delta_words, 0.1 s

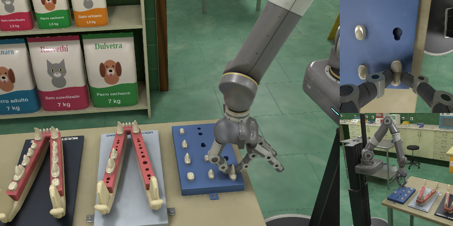R 159 752 779, 1 100 0, 100 -1 9, 10, tips 0 -18 176, 30 122 160, 0 15 178, -30 122 159. Base. Camera 1754, -1 59 81, 100 2 0

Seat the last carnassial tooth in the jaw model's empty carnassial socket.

R left 1 up 11 away 1 close 10t500505498i500492506m500493497r500494505 B500500500
